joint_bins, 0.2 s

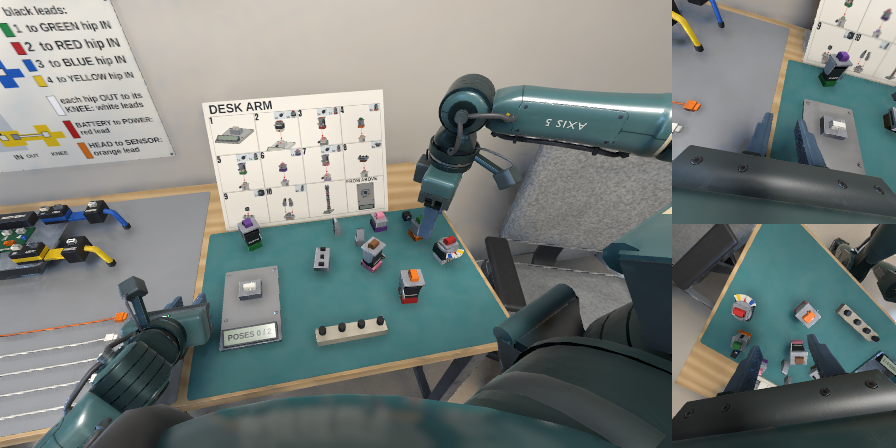R joints 98 85 -103 119 -92 85 2, 359 -387 178, 0 0 -100, -52 85 0, 62. L joints 27 29 -62 111 -5 -60 54, 488 41 67, 78 -27 -57, -33 -94 0, 30. Torso joints 375. Base. Head -30 45. Camera 100 -41 563, 61 -35 -71, -50 -87 0

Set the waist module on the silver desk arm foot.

116 133 124 103 124 113 153 143 128 128 128 128 128 128 128 70 128 128 128 128 128 128
